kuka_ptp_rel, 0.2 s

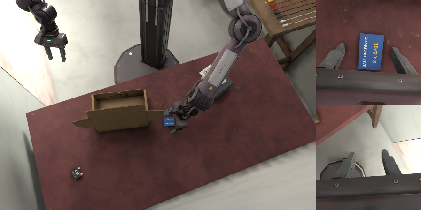R joints 13 51 -31 109 -61 -43 87, 460 -223 978, 36 11 -93, 31 -95 0, 50. L joints 35 56 -68 68 -45 -1 32, 465 357 842, 16 -26 -95, -85 -53 0, 89. Torso joints 918. Base. Camera 812 407 1975, -33 -12 -94, -43 90 3

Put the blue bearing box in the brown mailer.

R: PTP_REL {A1 -0.04, A2 0.04, A3 0.02, A4 0.06, A5 0.02, A6 0.00, A7 0.02}
L: PTP_REL {A1 -0.20, A2 -0.45, A3 -0.14, A4 -0.75, A5 0.40, A6 0.17, A7 -0.37}
